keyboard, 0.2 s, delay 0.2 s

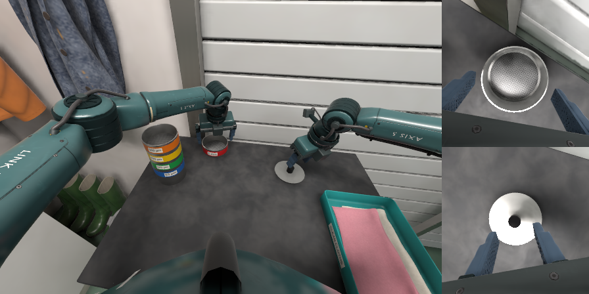R 249 413 375, -8 97 23, 94 0 35, 50. L -21 425 501, -5 97 24, 99 1 17, 110. Base. Head 0 43. Camera 492, 0 68 73, 100 0 0

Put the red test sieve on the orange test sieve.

L> f11 w3
